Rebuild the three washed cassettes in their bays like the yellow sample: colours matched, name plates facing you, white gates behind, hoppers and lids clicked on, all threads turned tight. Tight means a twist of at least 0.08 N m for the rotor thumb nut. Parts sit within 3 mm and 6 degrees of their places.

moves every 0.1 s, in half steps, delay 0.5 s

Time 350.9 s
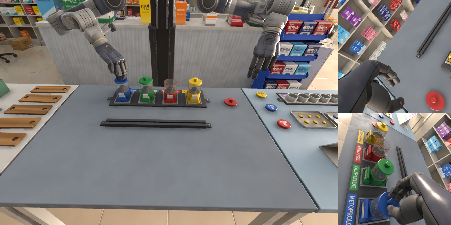C540 R447581407500600500586500449010t515534624i524560625m505558625r490543556l478542551e367542470 L581572394500600500549500587033t515477624i523429625m507429625r490460566l479461560e614532490

R436462484500524500500i499503500r500499504l500499503e490476540 L492546514500512500500e490522504
R416466478500530500500r500497504l501498505e492478550 L496526506
R410470478500532500500r500498504l500500503e496482550
R408474476500534500500e498486546 L500500502
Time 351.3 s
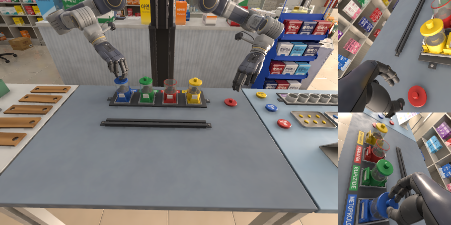C540 R447578407500600500586500449019t514530624i525564625m505563625r490543556l478542551e367540469 L576590401500600500568500574034t515477624i523429625m507429625r490460566l479461560e610542494

R410476474500534500500l500500502e498486538
R410478476500534500500r500501502e500486530
R410478476500534502500e498486526
R412478476500532502500e498484516
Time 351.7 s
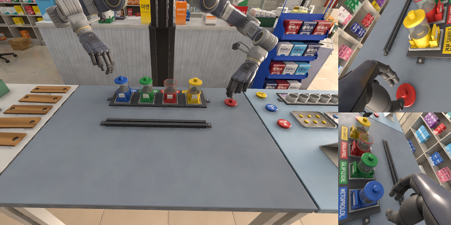C540 R430570403500600500573500432025t514527624i524567625m506567625r490539562l478540557e365536480 L574597402500600500571500570034t515477624i523429625m507429625r490460566l479461560e609546494

R416480478500532500500l501499501e498484512
R430484482500526500500r500500501e498486508
R450488488498518502500
R474492494498510502500
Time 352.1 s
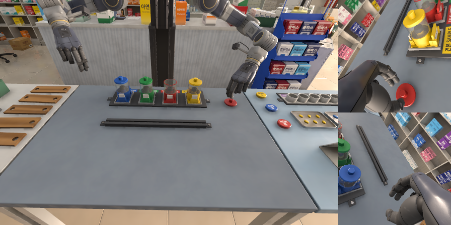C540 R410565397500600500552500415026t514527624i524567625m506567625r490540565l478540559e365532487 L574597403500600500571500570034t515477624i523429625m507429625r490460566l479461560e609545494

R490496498
hold
R502500502
hold
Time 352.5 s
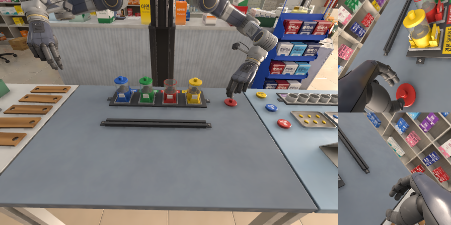C540 R395561392501600500535500406026t514527624i524567625m506567625r490540566l479539560e365530488 L574597403500600500571500570034t515477624i523429625m507429625r490460566l479461560e609545494

hold
hold
L502500500
R502500504
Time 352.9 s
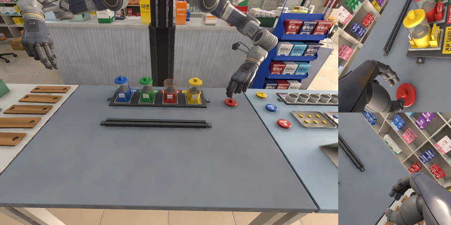C540 R393561392500600500533500406026t514527624i524567625m506567625r490540566l479539560e365530488 L574597403500600500571500570034t515477624i523429625m507429625r490460566l479461560e609545494

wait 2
L500510502
L500522502
L500530502498500500500
L500530502t500496500i500504500m500504500
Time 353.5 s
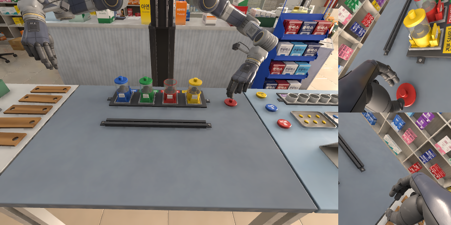C540 R394561392500600500533500406026t514527624i524567625m506567625r490540566l479539560e365530489 L575597402500600500571500570034t515477624i523429625m507429625r490460566l479461560e609545494

L500524502t500495500i500505500
L500516502t500499500i500502500m500502500
Lt500495499i500502499m500502499r500500499l500500499
Lt500499500i500501500m500502500r499500500l501500500
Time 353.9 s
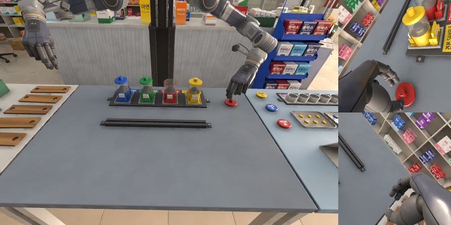C540 R394561392500600500533500406026t514527624i524567625m506567625r490540566l479539560e365530489 L575601402500600500571500570034t515477624i523429625m507429625r490460566l479461560e608548494

L500500502t500495499i500503499m500503499r500500499l500500499
Lt501490498i500506499m499505499r500500497l500500498
Lt500499501i500502501m500502501r500500501l500500501
Lt500500501i500507501m500503501l500500501
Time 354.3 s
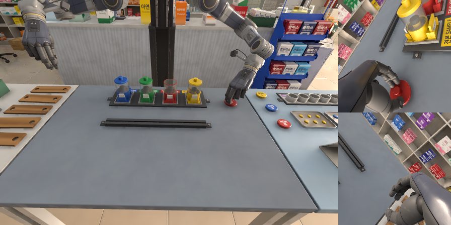C540 R394561392500600500533500406026t514527624i524567625m506567625r490540566l479539560e365530489 L575605402500600499571501570027t515474624i523432625m507432625r490460566l479461560e606550495

Lt499501502i500502501m500503501
Lt500497500i500505500m500505500
Lt500496500m500504500
Lt500493498i500505499m500502499r500500499
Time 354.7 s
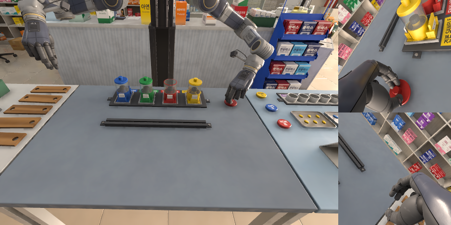C540 R394561392500600500533500406026t514527624i524567625m506567625r490540566l479539560e365530489 L575606402500600499571500570015t516466623i523437625m506437624r490460564l479461558e606550495

Lt501486495i499507497m500505497r500500497l501500497
Lt502479492i498510496m499508495
Lm499509496r500500497
Li498511496m499510496r500500497l501499497
hold
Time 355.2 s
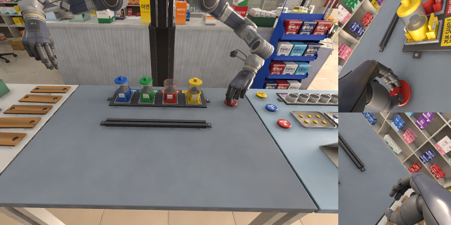C540 R394561392500600500533500406026t514527624i524567625m506567625r490540566l479539560e365530489 L575605402500600499571501570013t515468625i524441626m506440626r490460566l478461559e606550495

Lm500509496r500500497
Lr500500497l500500498
L500496502
L498474502r500499497l500500498
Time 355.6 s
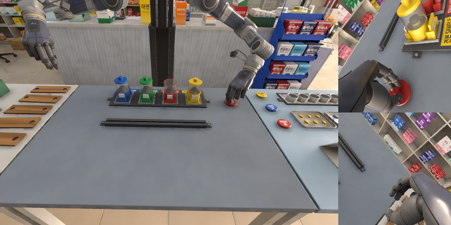C540 R394561392500600500533500406026t514527624i524567625m506567625r490540566l479539560e365530489 L575605402500600499571500570009t515465624i524442625m506440624r490460563l479461557e606550495

L494448502e516472494
L476426502
L456414504r500499499l500499499
L436416506
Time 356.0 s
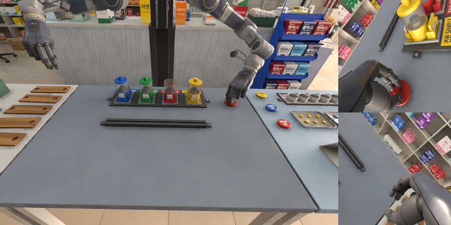C540 R394561392500600500533500406026t514527624i524567625m506567625r490540566l479539560e365530489 L575605402500600499571501570009t515465624i524442625m506441625r490460559l479460553e606550495

L424424508502500500500e520464466
L414434508r499499499l500499499e520466452
L408444508e518470442
L402452508e516472428
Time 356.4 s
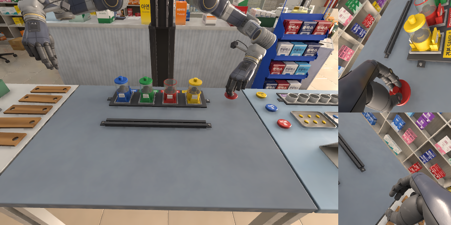C540 R394561392500600500533500406026t514527624i524567625m506567625r490540566l479539560e365530489 L569590403500600499571501570009t515465624i524442625m506441625r490459557l479460552e610543493

L400458508e510474412
L398466508e500478396
L394474510e490478382
L392484510
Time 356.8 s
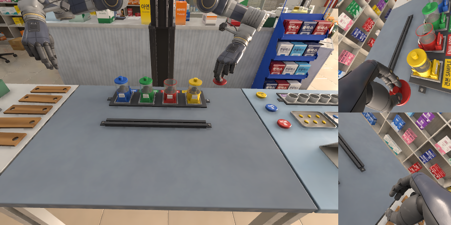C540 R394561392500600500533500406026t514527624i524567625m506567625r490540566l479539560e365530489 L551575404500600500571500570009t515465624i524442625m506441625r490458556l478458551e614536483

L394496510
L400518510
R500498502 L412536508
L446544506
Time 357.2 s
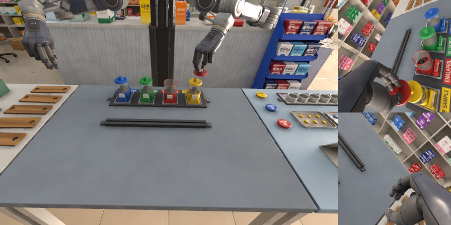C540 R394561392500600500533500406026t514527624i524567625m506567625r490540566l479539560e365530489 L528568405500600500572500570009t515465624i524442625m506441625r490458556l478458551e614530460

L478544506e486526488
L496526506e498512502
hold
hold
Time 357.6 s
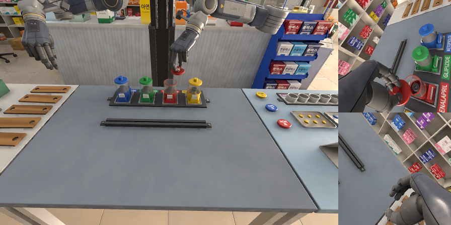C540 R393561392500600500533500406026t514527624i524567625m506567625r490540566l479539560e365530489 L505571407500600500571499570009t515465624i524442625m506441625r490458556l478458551e602531433

hold
L502500498i497512496r500499500
L502500496
L502504498
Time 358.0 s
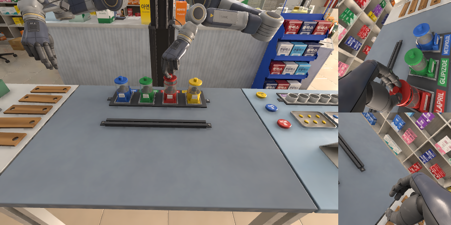C540 R393561392500600500533500406026t514527624i524567625m506567625r490540566l479539560e365530489 L502577407500600500571500570009t515465624i524442625m506441625r490458556l478458551e600534431

L502508500
L502510502
L502512502
L502512502
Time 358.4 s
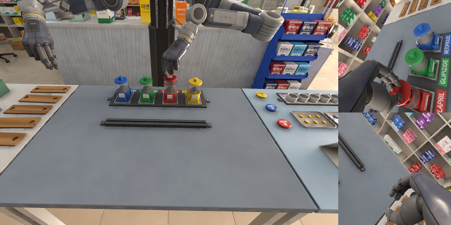C540 R393561392500600500533500406026t514527624i524567625m506567625r490540566l479539560e365530489 L502577407500600500571500570009t515465624i524442625m506441625r490458556l478458551e600534431

L500508502
L500506502
L502504502
hold
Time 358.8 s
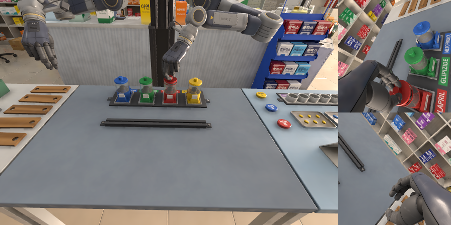C540 R393561392500600500533500406026t514527624i524567625m506567625r490540566l479539560e365530489 L502580406500600500571500570009t515465624i523442626m506441625r490457556l478458551e600536432

hold
hold
hold
hold
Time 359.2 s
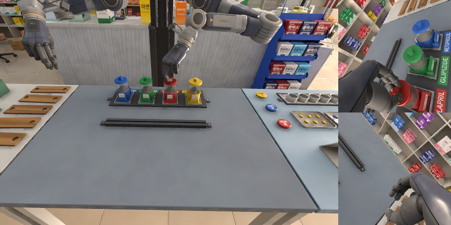C540 R393561392500600500533500406026t514527624i524567625m506567625r490540566l479539560e365530489 L502581407500600500571500570009t515466624i523443625m506441624r490457556l478458551e600537433

hold
hold
hold
hold
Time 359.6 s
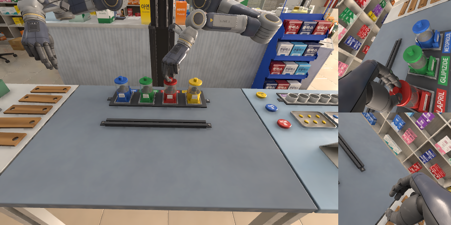C540 R393561392500600500533500406026t514527624i524567625m506567625r490540566l479539560e365530489 L502581407500600500571500570009t515466624i523443625m506441624r490457556l478458551e600537433

hold
Lm500508497
hold
hold
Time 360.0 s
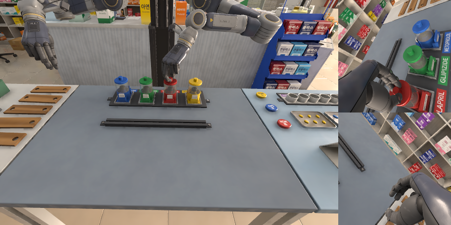C540 R393561392500600500533500406026t514527624i524567625m506567625r490540566l479539560e365530489 L502581407500600500571500570009t515466624i523443625m506441624r490457556l478458551e600537433

L502508502
L502514502
L502520502
L502524502t502480493i498510496m500508496
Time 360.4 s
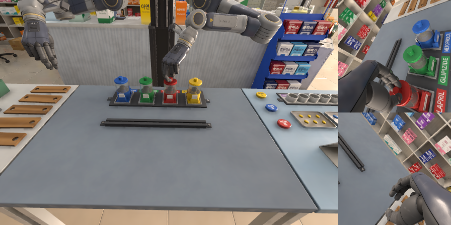C540 R393561392500600500533500406026t514527624i524567625m506567625r490540566l479539560e365530489 L502581407500600500571500570009t515466624i523443625m506441625r490457556l478458551e600537433

L504528500
L504532500
L502534500
hold
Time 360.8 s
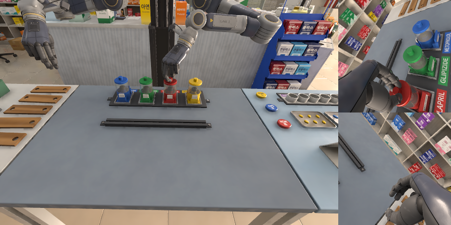C540 R393561392500600500533500406026t514527624i524567625m506567625r490540566l479539560e365530489 L502581407499600499571501570009t515466624i523443625m506442625r490457556l478458551e600537433

hold
L504532500
L504524500
L504514500
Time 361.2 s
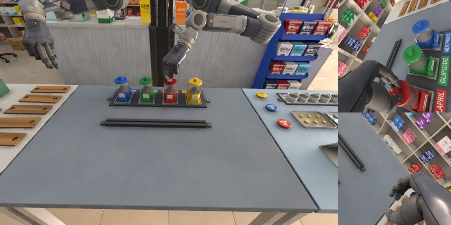C540 R393561393500600499533499406026t514527624i524567625m506567625r490540566l479539560e365530489 L502582407499600499571501570009t514466624i523443625m506442624r490457556l478458551e600538433

L504506500
L502498500
L502494502498500500500e502492498
L502492502
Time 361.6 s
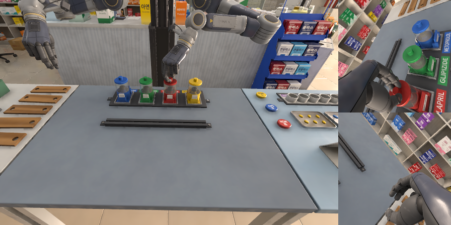C540 R393561392500600500533500406026t514527624i524567625m506567625r490540566l479539560e365530489 L502582407499600500571500570009t514466624i523443625m506442624r490457556l478458551e600537433

hold
hold
hold
hold
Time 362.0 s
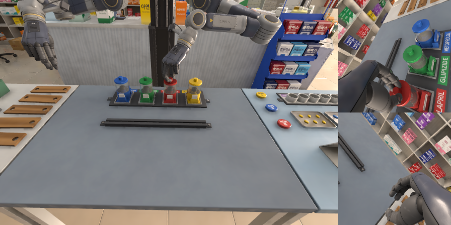C540 R393561392500600500533500406026t514527624i524567625m506567625r490540566l479539560e365530489 L502581406500600500571500570009t515466624i523443625m506441625r490457556l478458551e600537432

L502502502
L502506502t502485495i499508497m500506497
L502506502t501495499i500503499m500502499
L500504502t500501500i500499500m500499500
Lt500502500i499498500m500498500
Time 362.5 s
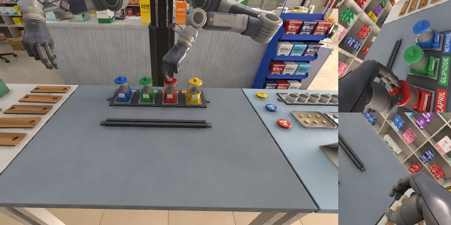C540 R393561392500600500533500406026t514527624i524567625m506567625r490540566l479539560e365530489 L502580406500600500571500570009t515466624i523443625m506441625r490457556l478458551e600536432

L502498500t499500500i499500500m500499500
L504480500t500501500i500499500m500499500
L512460500500498500500t500506500i500492500m500494500r500500501l500500501
L542454494500494500500t500516499i501481499m500485500r500500503l500502504
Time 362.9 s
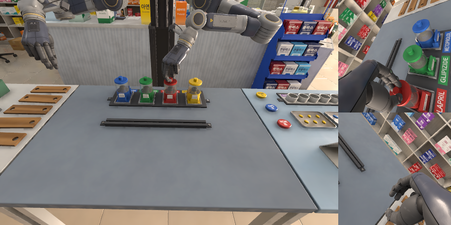C540 R393561392500600500533500406026t514527624i524567625m506567625r490540566l479539560e365530489 L502581407500600500571500570011t515467624i524442625m506441625r490457556l478458551e600537433

L576458488500488500500t500517500i500481500m500483501r500501503l501503504
L594466486500486500500t500511500i500488500r500502506l500501504e556472590
L598474482500486500500r500501504l501500502e550474598
L598478480500486500500r500500504l501500502e538482598
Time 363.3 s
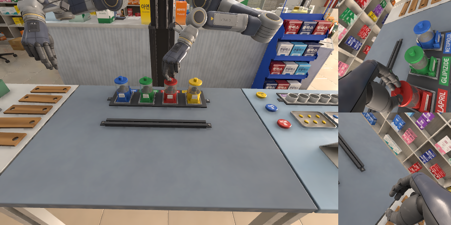C540 R393561392500600500533500406026t514527624i524567625m506567625r490540566l479539560e365530489 L503577406500600500571500571016t515470624i523439625m506438625r490457556l478458551e601534433

L600482480500484500500r500500502l501500502e528492598
L600484482500484500500r500500502e518496592
L598484482500484500500r500500502l500500502e508496576
L598486482500486500500e502496564
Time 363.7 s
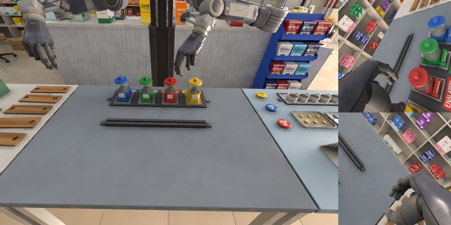C540 R394561392500600500533500406026t514527624i524567625m506567625r490540566l479539560e365530489 L522569402500600500564500577049t515485624i524421625m506422626r490459562l478460556e612528451

L600488480500486500500r500501501e500496556
L600488480500484498500r500501501l500500501
L600488482500484498500
L596488482500484500500
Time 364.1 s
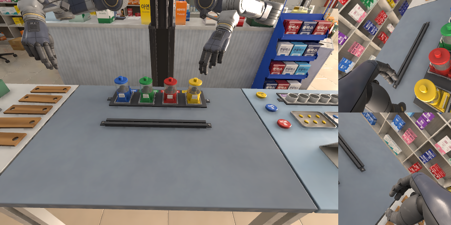C540 R393561392500600500533500406026t514527624i524567625m506567625r490540566l479539560e365530489 L544565398500600500554501584049t515485624i524421625m506421626r490459565l479460558e616527472

L590490484500486500500e498498520
L572494488500490500500e498494510
L550496492500492500500
L524498496
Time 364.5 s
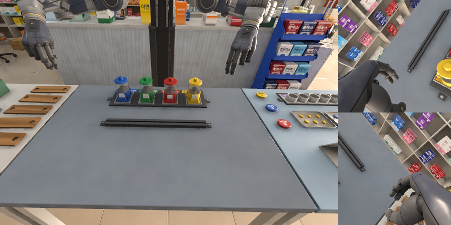C540 R394561392500600500533500406026t514527624i524567625m506567625r490540566l479539560e365530489 L567563393500600500544500590049t515485624i524421625m506421626r490460566l478461559e616527483

L506498500
L498498502500500498500
hold
hold
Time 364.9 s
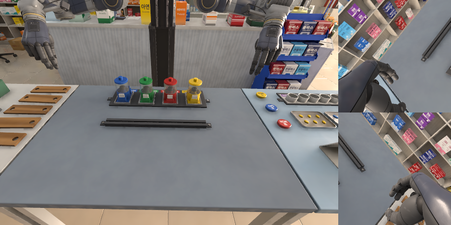C540 R394561392500600500533500406026t514527624i524567625m506567625r490540566l479539560e365530489 L583561390499600500536500593049t515485624i524421625m506421626r490460566l478461559e616527486

hold
hold
hold
hold
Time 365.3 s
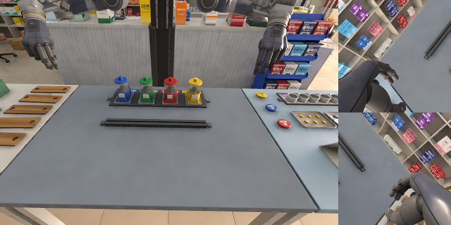C540 R394561392500600500533500406026t514527624i524567625m506567625r490540566l479539560e365530489 L584561390500600500535500594049t515485624i524421625m506421626r490460566l478461559e616527486

hold
hold
hold
hold
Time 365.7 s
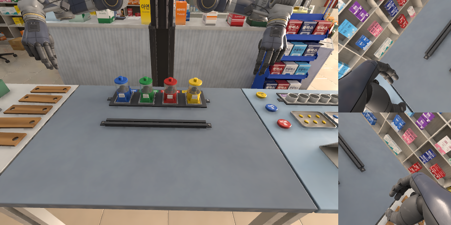C540 R394561392500600500533500406026t514527624i524567625m506567625r490540566l479539560e365530489 L584561390500600500535500594049t515485624i524421625m506421626r490460566l478461559e616527486

hold
hold
hold
hold
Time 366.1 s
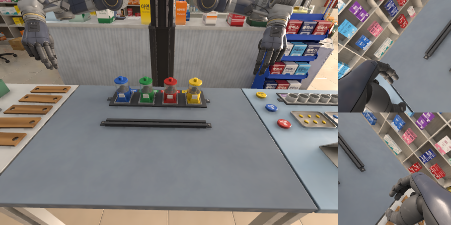C540 R394561392500600500533500406026t514527624i524567625m506567625r490540566l479539560e365530489 L584561390500600500535500594049t515485624i524421625m506421626r490460566l478461559e616527486

done
